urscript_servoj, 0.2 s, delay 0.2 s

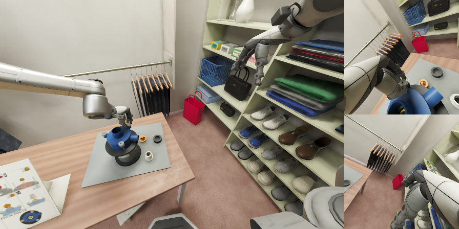R joints 64 84 -17 113 -94 100 -138, 499 -323 527, 0 0 -100, 100 0 0, 104, tips 9 -10 133, 25 112 135, 7 113 135, -11 113 131. L joints 104 63 -113 112 -120 39 -106, 596 174 229, 0 0 -100, -96 26 0, 15, tips 16 -35 134, 26 -66 135, 7 -66 135, -11 -47 60. Torso joints 765. Base. Camera 139 -12 699, 73 -10 -68, -13 -99 0
servoj([1.1115, 1.4736, -0.2955, 1.9653, -1.6324, 1.7430, -2.4083]) # right
rq_move(0) # right
set_thumb([0.009, -0.010, 0.133]) # right
set_index([0.025, 0.112, 0.135]) # right
set_middle([0.007, 0.113, 0.135]) # right
set_ring([-0.011, 0.113, 0.131]) # right
servoj([1.8112, 1.0947, -1.9783, 1.9520, -2.0971, 0.6763, -1.8421]) # left
rq_move(218) # left
set_thumb([0.016, -0.035, 0.134]) # left
set_index([0.026, -0.066, 0.135]) # left
set_middle([0.007, -0.066, 0.135]) # left
set_ring([-0.011, -0.047, 0.060]) # left
set_torso([0.765])
set_base([0.000, 0.000, 0.0000])

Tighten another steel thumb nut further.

servoj([1.1103, 1.4741, -0.2951, 1.9651, -1.6322, 1.7421, -2.4089]) # right
servoj([1.8122, 1.0496, -1.9443, 1.9641, -2.1068, 0.8534, -1.6457]) # left
rq_move(211) # left
set_thumb([0.016, -0.033, 0.133]) # left
set_index([0.026, -0.067, 0.135]) # left
set_middle([0.007, -0.067, 0.135]) # left
set_ring([-0.011, -0.046, 0.060]) # left
set_base([0.000, 0.000, 0.0001])
